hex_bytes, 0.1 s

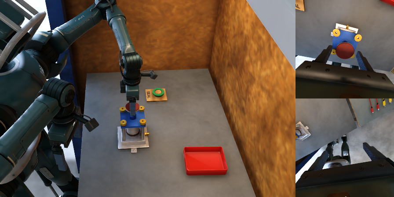R -205 740 627, 0 100 0, -17 0 -98, 110. L -47 915 1007, -1 100 0, 9 0 -100, 76. Base. Camera 1105, 1 66 75, 100 -2 0

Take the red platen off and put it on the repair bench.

8008008008008008000007FF7FF81D8008008004F2800800800
